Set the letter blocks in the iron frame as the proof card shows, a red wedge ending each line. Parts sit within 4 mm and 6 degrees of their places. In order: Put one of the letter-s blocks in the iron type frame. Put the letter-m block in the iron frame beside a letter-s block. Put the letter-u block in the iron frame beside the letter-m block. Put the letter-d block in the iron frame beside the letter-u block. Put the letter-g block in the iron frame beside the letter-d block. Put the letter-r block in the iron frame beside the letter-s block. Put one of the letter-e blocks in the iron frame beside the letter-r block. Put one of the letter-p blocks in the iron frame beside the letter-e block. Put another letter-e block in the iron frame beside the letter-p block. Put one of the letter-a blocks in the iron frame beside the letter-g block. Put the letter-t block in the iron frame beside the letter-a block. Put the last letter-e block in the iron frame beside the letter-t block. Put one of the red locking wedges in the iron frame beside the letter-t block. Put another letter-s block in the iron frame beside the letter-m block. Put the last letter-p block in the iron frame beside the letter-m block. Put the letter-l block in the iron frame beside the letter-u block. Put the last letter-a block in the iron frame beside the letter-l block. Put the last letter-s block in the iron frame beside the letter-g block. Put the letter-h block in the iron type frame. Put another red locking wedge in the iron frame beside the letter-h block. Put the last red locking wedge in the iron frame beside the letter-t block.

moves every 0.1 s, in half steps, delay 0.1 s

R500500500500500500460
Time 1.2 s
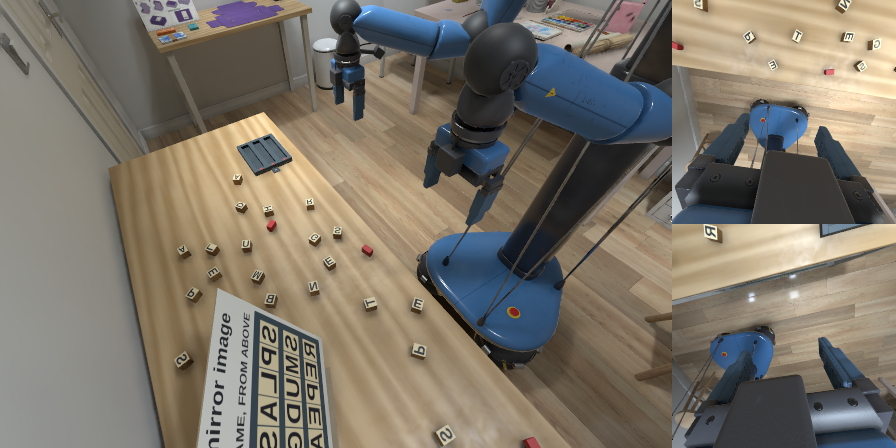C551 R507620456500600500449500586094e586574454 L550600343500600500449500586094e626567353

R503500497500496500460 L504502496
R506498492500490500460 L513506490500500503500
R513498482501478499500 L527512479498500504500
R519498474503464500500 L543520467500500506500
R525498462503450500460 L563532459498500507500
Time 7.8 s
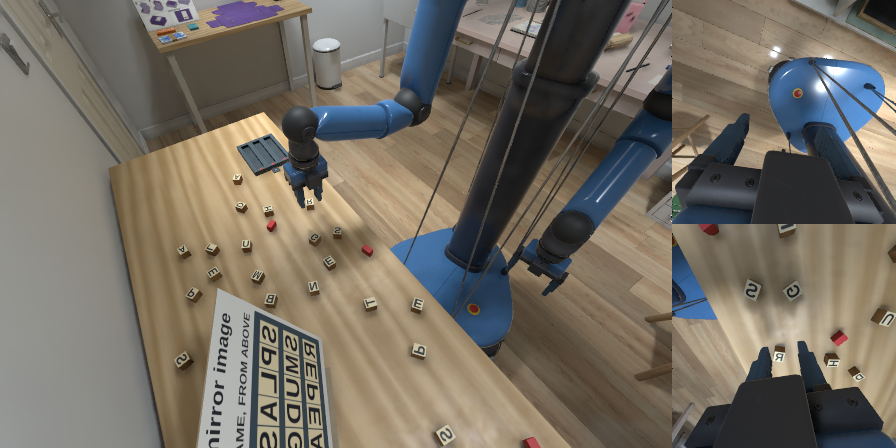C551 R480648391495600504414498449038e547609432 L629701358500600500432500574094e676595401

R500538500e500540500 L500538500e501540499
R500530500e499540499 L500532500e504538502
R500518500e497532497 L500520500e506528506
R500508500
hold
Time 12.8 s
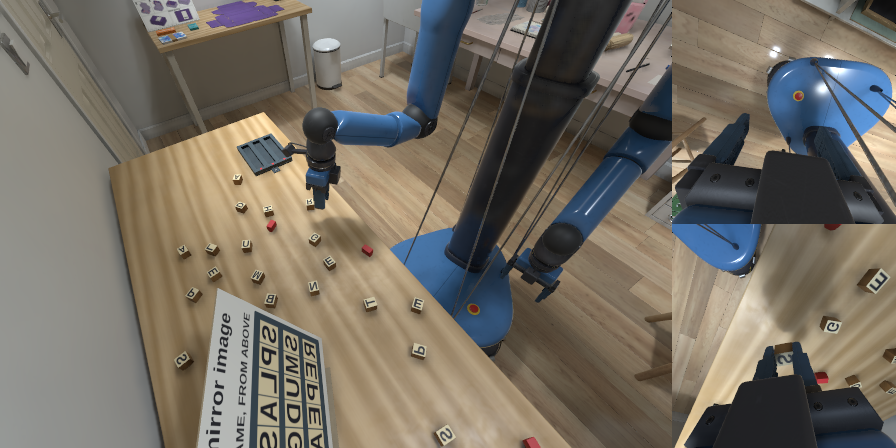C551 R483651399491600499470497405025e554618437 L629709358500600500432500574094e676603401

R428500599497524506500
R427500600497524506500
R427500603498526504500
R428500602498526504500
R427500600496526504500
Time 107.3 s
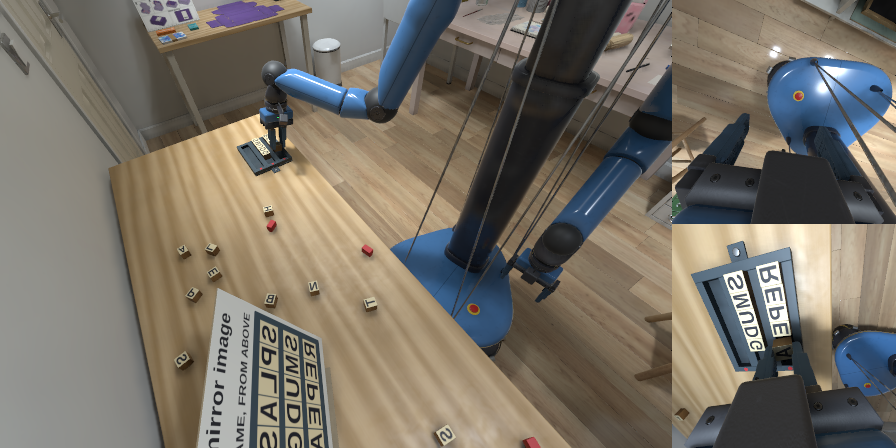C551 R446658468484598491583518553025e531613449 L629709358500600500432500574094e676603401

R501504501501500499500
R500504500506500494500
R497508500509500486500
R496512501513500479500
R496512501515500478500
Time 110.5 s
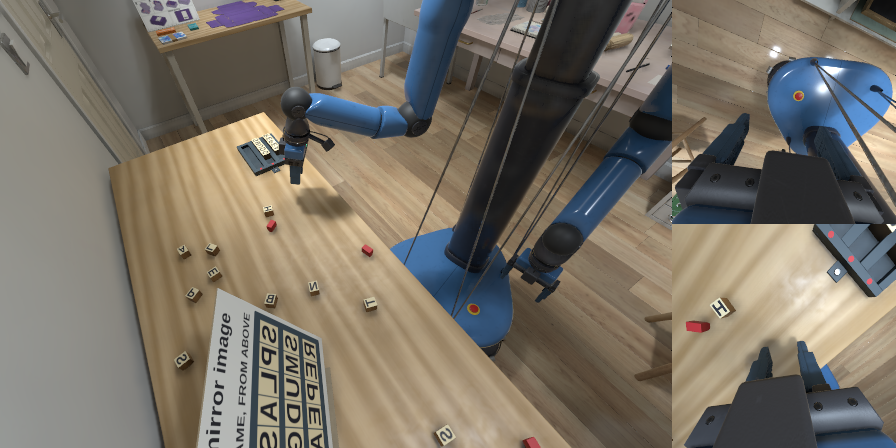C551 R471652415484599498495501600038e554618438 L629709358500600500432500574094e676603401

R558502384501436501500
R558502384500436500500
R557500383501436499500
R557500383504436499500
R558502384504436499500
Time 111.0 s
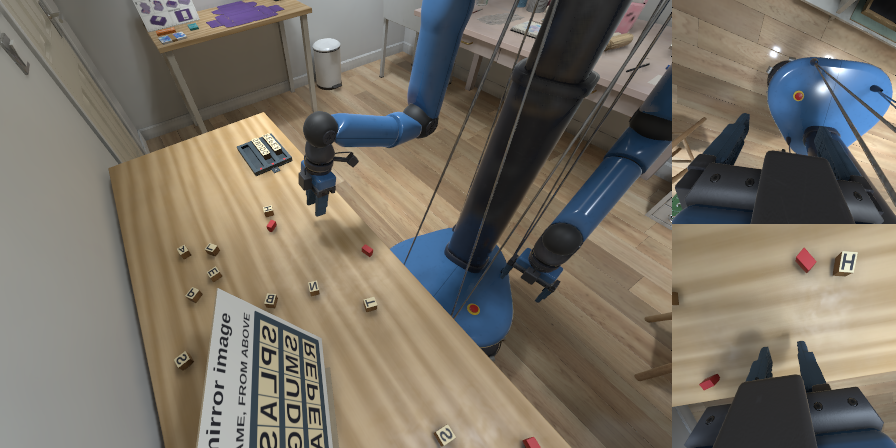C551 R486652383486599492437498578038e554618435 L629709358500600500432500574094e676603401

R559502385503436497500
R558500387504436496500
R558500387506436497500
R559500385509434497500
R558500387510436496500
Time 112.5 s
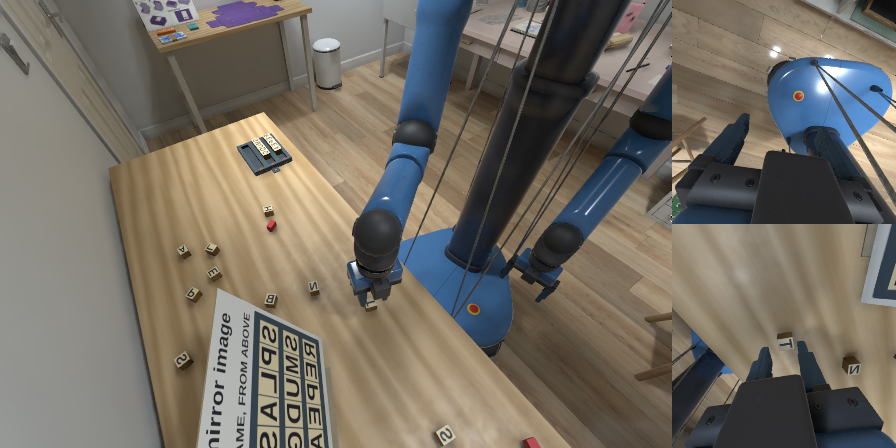C551 R517655325500600501404500473038e544607399 L629709358500600500432500574094e676603401

hold
R499510499
R499522499
R499530499
R499532499
R499528499
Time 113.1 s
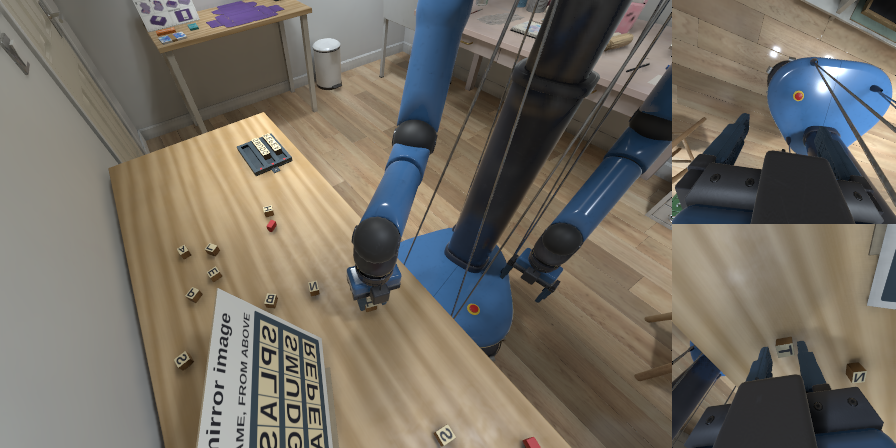C551 R517661325500600501404500473038e544607399 L629709358500600500432500574094e676603401

R500522500
R501512501
R500502500
hold
R500498500499500499477
hold
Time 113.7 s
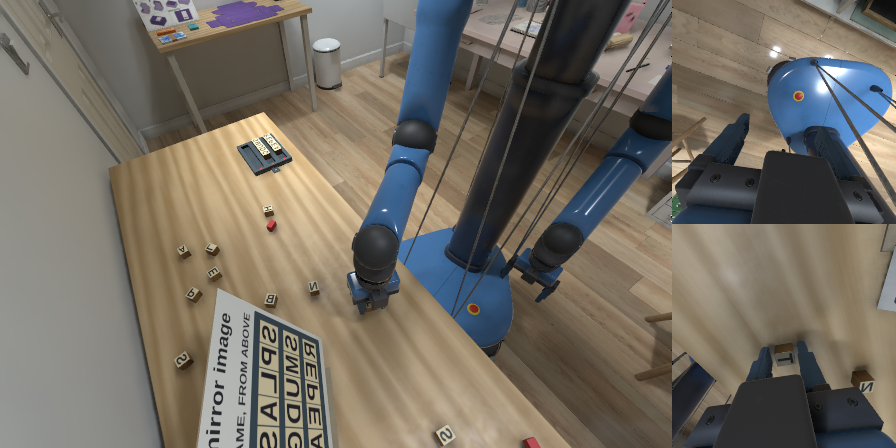C551 R517664325500600500404500473038e544607400 L629709358500600500432500574094e676603401

R500500500
hold
hold
hold
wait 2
R497490503
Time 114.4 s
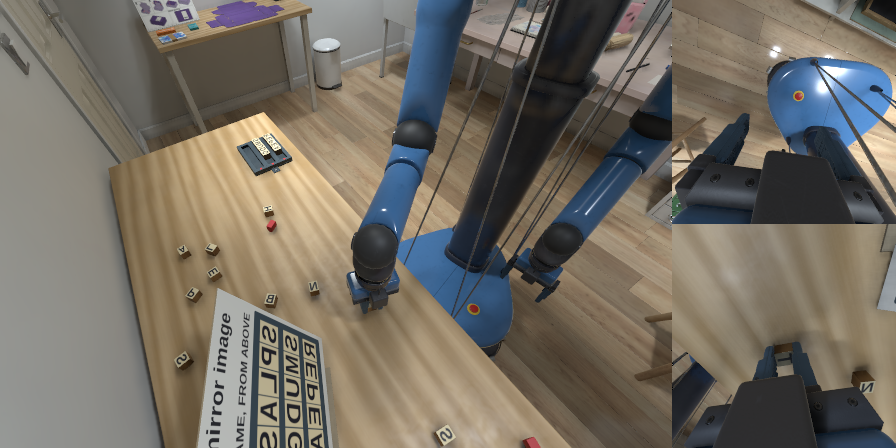C551 R517664325501600500404501473025e544607400 L629709358500600500432500574094e676603401

R491478508
R478470529500498503500
R463466551500494503500
R452468577500490503500
R444474595501490504500
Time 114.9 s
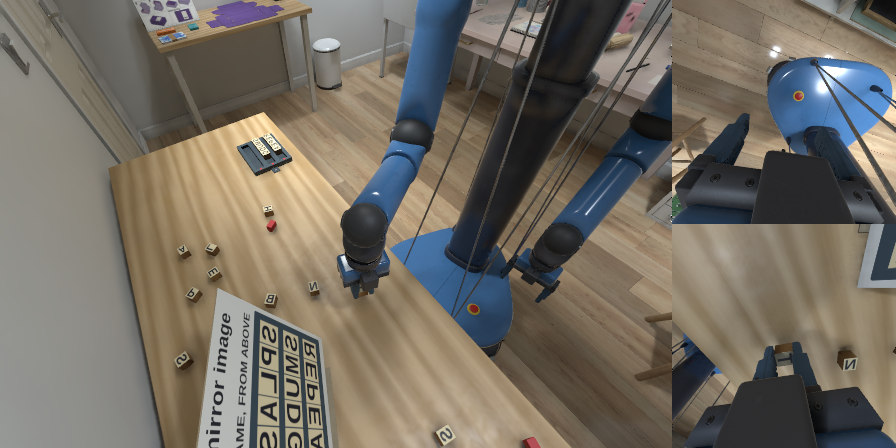C551 R509656336499600499405498469025e544611407 L629709358500600500432500574094e676603401

R445482608503490506500
R448488613503490506500
R456492616504492504500
R462496619506492503500
R467500622507494504500
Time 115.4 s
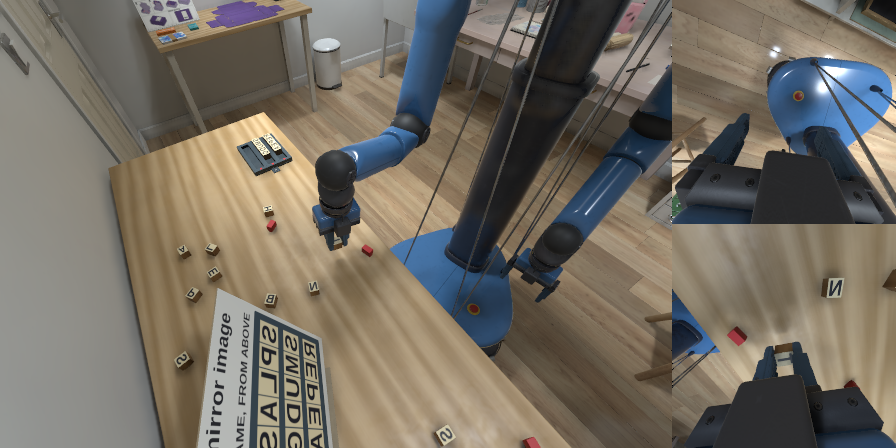C551 R496652367495600501408495461025e547616426 L629709358500600500432500574094e676603401

R470502622508496503500
R470504622507496502500
R470504622506496503500
R470502620506498503500
R469498615506500503500
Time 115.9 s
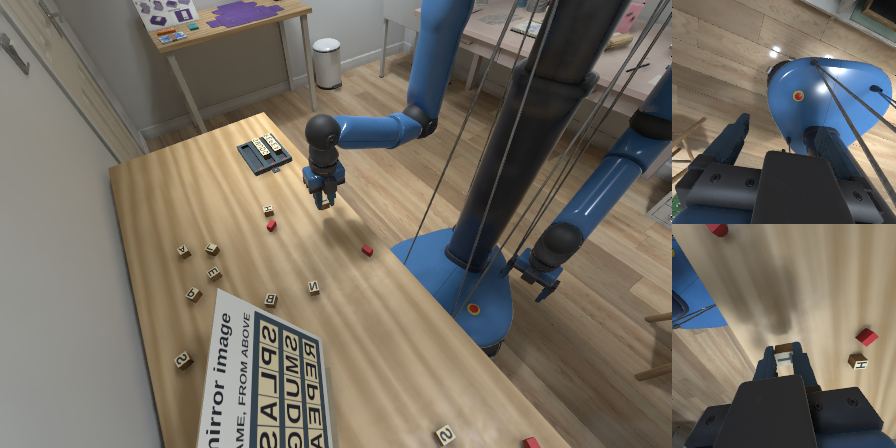C551 R488653401493600505410495458025e556618438 L629709358500600500432500574094e676603401

R472498601504500504500
R477498583504500504500
R483498558504502504500
R491498534
R495498515
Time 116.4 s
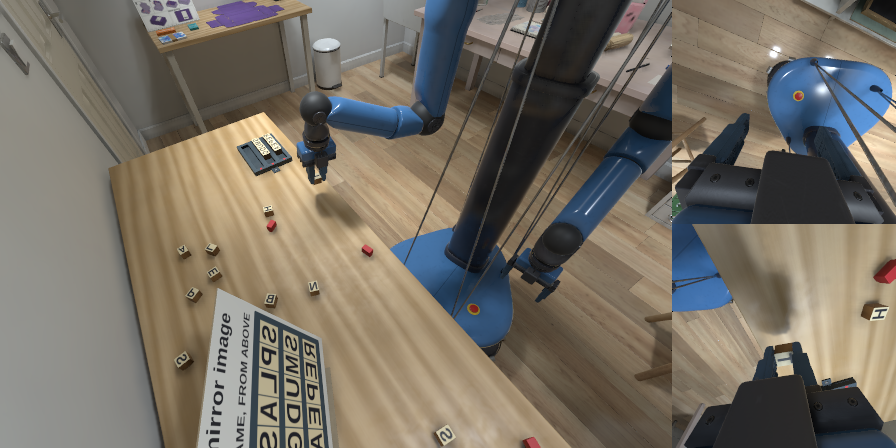C551 R482652420490599507409494458025e560618440 L629709358500600500432500574094e676603401

hold
hold
hold
R500500500 B502501505
B509504518
B519507535
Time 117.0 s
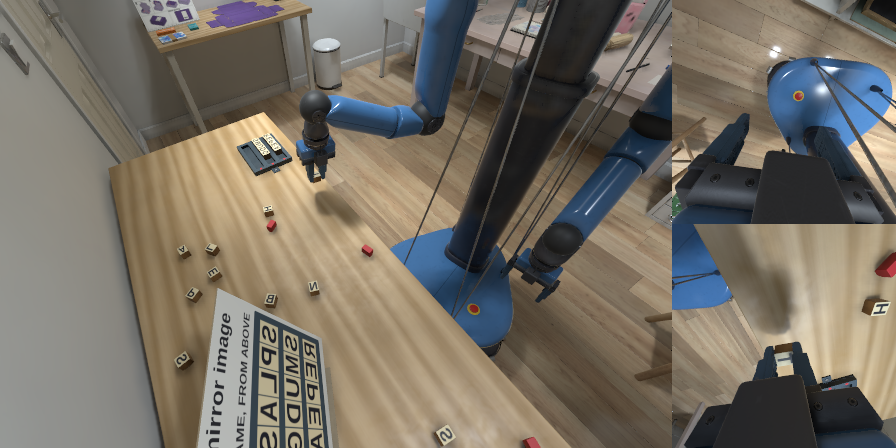C551 R482652419489599507410493457025e559618437 L629709358500600500431500573094e676603401

R497500494503500500500 B527510550
R497502491 B531513558
B531514558
B527512552
B520508540
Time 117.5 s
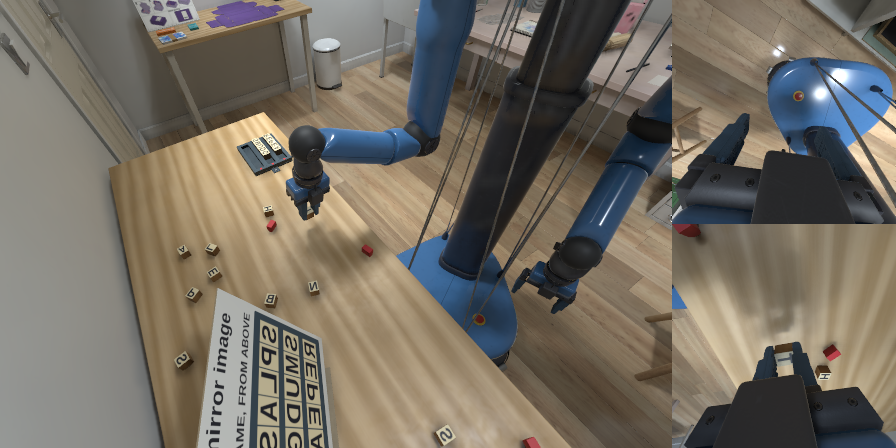C551 R479652376488599506420494440025e551618410 L636709346500600500418500558094e673603398

B510504523
hold
hold
hold
hold
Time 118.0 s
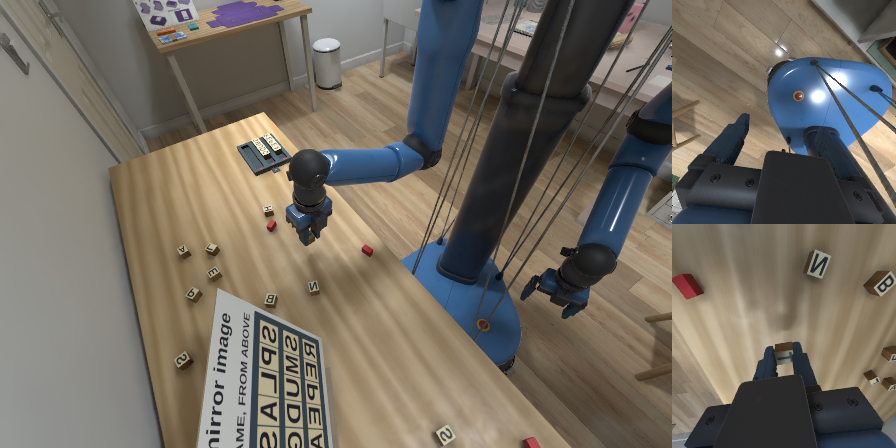C551 R481652366488599505424494435025e551618405 L639709344500600500415500553094e673603398

hold
hold
hold
hold
R497494511
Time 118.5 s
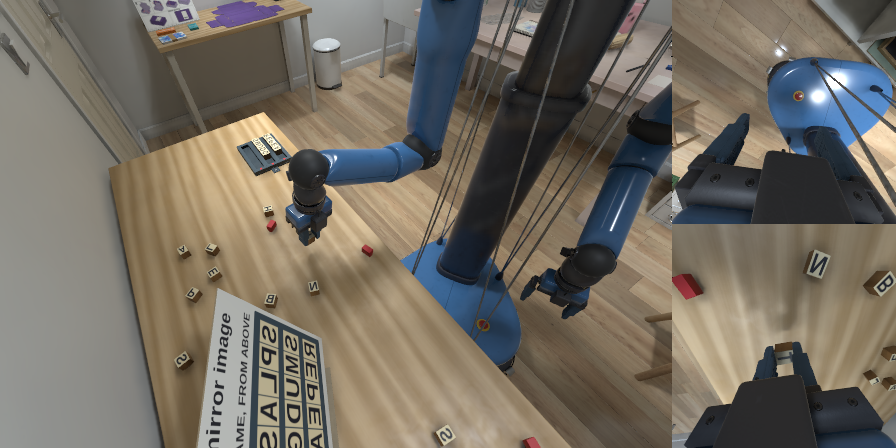C551 R481652365487599505424494436025e551618405 L639709344500600500415500553094e673603398

R494490522
R486490541497502500500
R479494562
R473496584496504501500
R468498600496504501500
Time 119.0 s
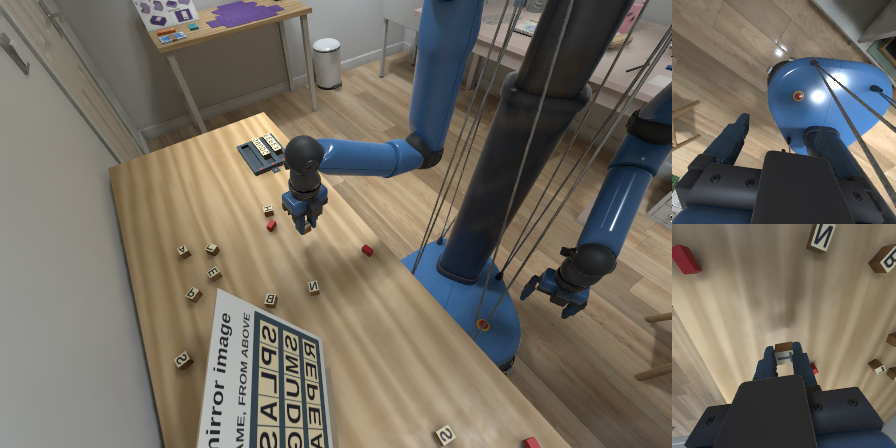C551 R477650377488599503423492436025e553618406 L639709344500600500415500553094e673603398

R464500607497504503500
R463500609497504503500
R463500609496504501500
R463500609496504501500
R463500609496504501500
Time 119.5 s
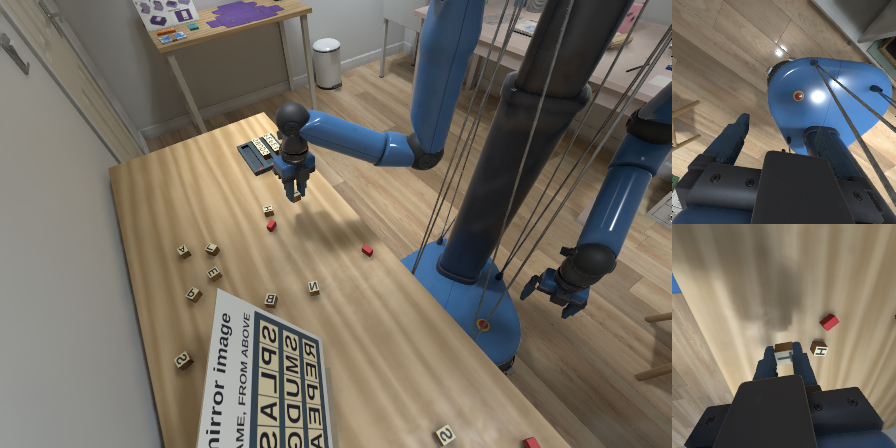C551 R467650406486599498421488440025e549618405 L639709344500600500415500553094e673603398

R463500609496504501500
R463500609497504503500
R463500609497504503500
R462498611496504501500
R462498608496504501500
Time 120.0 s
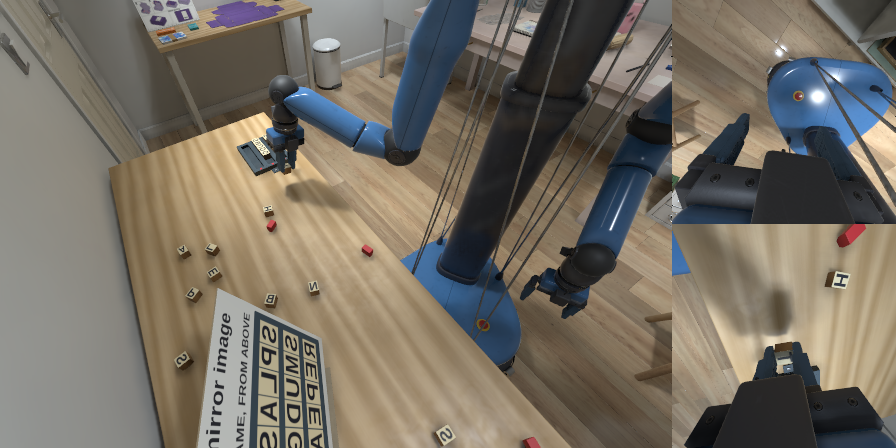C551 R457650437485599493419483444025e534617412 L639709344500600500415500553094e673603398

R465498600497504500500
R471502588497504500500
R477510569
R483518546499502501500
R491518525
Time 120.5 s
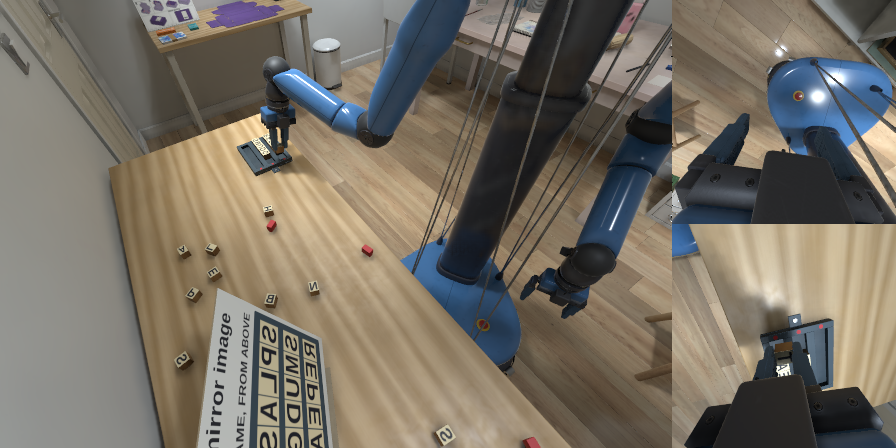C551 R449652461484598490417481447025e522612423 L639709344500600500415500553094e673603398

R496516510
R499510501
hold
hold
hold
hold
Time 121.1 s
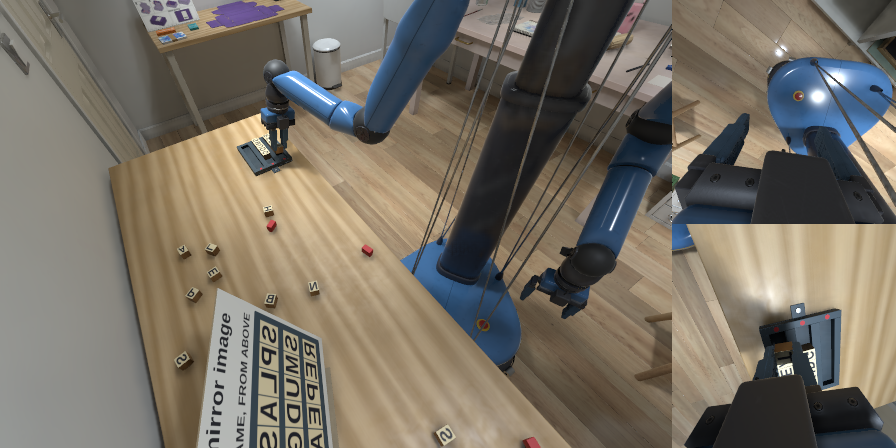C551 R448655463484598490417481447025e522612424 L639709344500600500415500553094e673603398

R501508501503502500500
R506518503506502503500
R504520502
R501514501
R501508501
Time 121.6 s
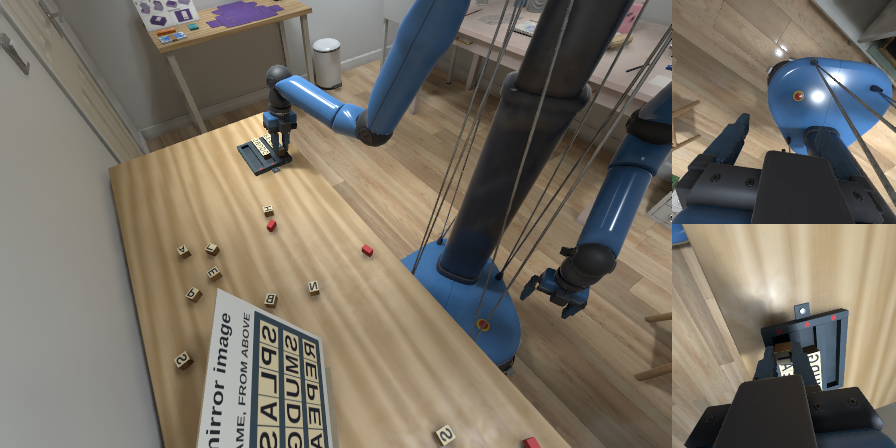C551 R449659463482598492417481447025e524613423 L639709344500600500415500553094e673603398

R503506503501502499500
R501506501506502492500
R499508499509500486500
R497512500512500480500
R496512501515500478500
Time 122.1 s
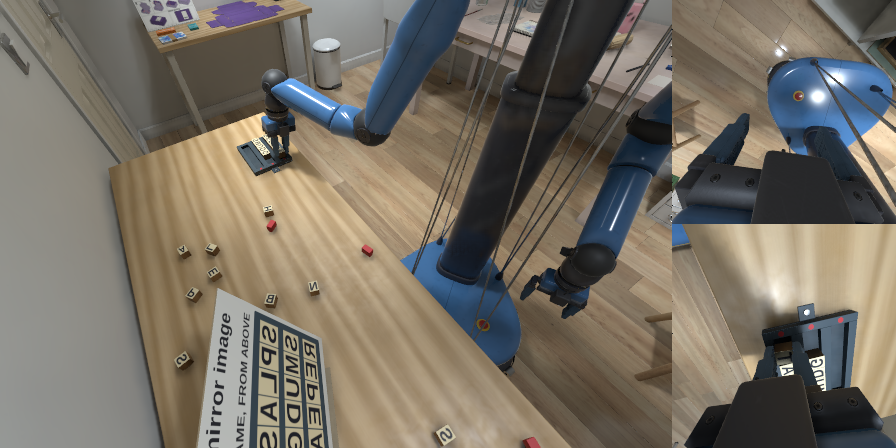C551 R449661463492600499415493447025e521612423 L639709344500600500415500553094e673603398

R496508501509500486500
R496506504
R498506504500500500500
hold
hold
R499502501
